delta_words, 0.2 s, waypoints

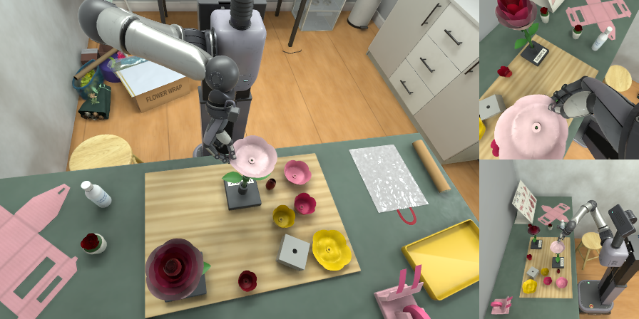R 30 517 301, 62 72 -33, -79 59 -19, 0, tips 13 34 104, 20 46 105, 5 44 105, -8 36 48. Base. Camera 1713, 9 86 49, 99 -10 0

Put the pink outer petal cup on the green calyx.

R left 1 down 11t501507497i499497499m500496498r500500500 B500500500
